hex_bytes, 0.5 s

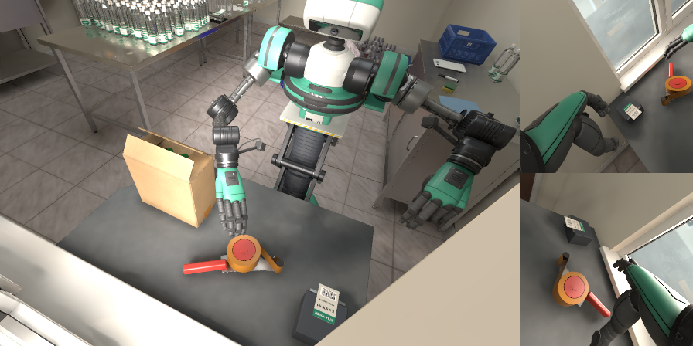R -32 595 415, -12 98 -13, 34 -8 -94, 96, tips 15 -36 107, 21 130 107, 4 130 108, -13 131 104, -30 123 85. L 383 440 327, -15 99 -4, 61 13 78, 47, tips 15 -16 125, 24 -77 125, 7 -77 125, -10 -40 66, -21 -39 60. Base. Camera 792, 6 72 70, 100 -8 0

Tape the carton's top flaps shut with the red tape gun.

966910C6E8E3989876000800800800800800800800800800800800800800800800800800800800800800839800800800800800800800800800800800800800800800800800800
